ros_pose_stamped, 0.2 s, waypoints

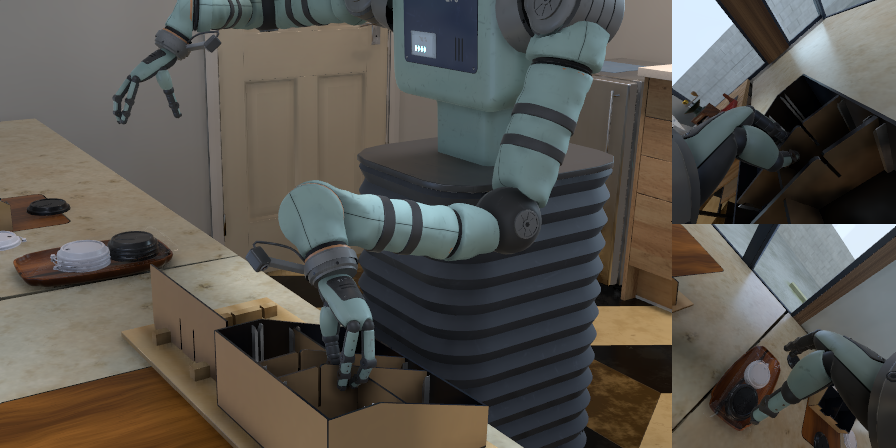R 442 -345 277, 0 0 -100, 100 0 0, 81, tips 13 -10 103, 18 89 104, 3 90 105. L 476 351 89, 15 14 -98, 9 -99 -12, 5, tips 13 -29 104, 20 -46 107, 4 -47 106. Base. Camera 954 1116 556, -50 -81 -30, -85 52 0
right_pose: {position: {x: 0.4424, y: -0.3448, z: 0.2768}, orientation: {x: -0.707, y: -0.707, z: 0.000, w: 0.002}}
right_gripper: {position: 0.0806}
right_thumb: {thumb_x: 0.0126, thumb_y: -0.0104, thumb_z: 0.1033}
right_index: {index_x: 0.0178, index_y: 0.0890, index_z: 0.1043}
right_middle: {middle_x: 0.0034, middle_y: 0.0896, middle_z: 0.1053}
left_pose: {position: {x: 0.4761, y: 0.3515, z: 0.0893}, orientation: {x: -0.994, y: -0.039, z: -0.076, w: 0.066}}
left_gripper: {position: 0.0048}
left_thumb: {thumb_x: 0.0131, thumb_y: -0.0294, thumb_z: 0.1043}
left_index: {index_x: 0.0200, index_y: -0.0464, index_z: 0.1068}
left_middle: {middle_x: 0.0036, middle_y: -0.0473, middle_z: 0.1060}
base: {forward: 0.0000, left: 0.0000, turn_left: 0.000}

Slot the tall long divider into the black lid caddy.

right_pose: {position: {x: 0.4423, y: -0.3451, z: 0.2767}, orientation: {x: -0.707, y: -0.707, z: 0.000, w: 0.001}}
right_thumb: {thumb_x: 0.0126, thumb_y: -0.0103, thumb_z: 0.1033}
left_pose: {position: {x: 0.4764, y: 0.3518, z: 0.0885}, orientation: {x: -0.994, y: -0.039, z: -0.076, w: 0.066}}
left_gripper: {position: 0.0315}
left_thumb: {thumb_x: 0.0131, thumb_y: -0.0146, thumb_z: 0.1043}
left_index: {index_x: 0.0189, index_y: -0.0624, index_z: 0.1063}
left_middle: {middle_x: 0.0036, middle_y: -0.0606, middle_z: 0.1049}
base: {forward: 0.0002, left: -0.0002, turn_left: 0.000}
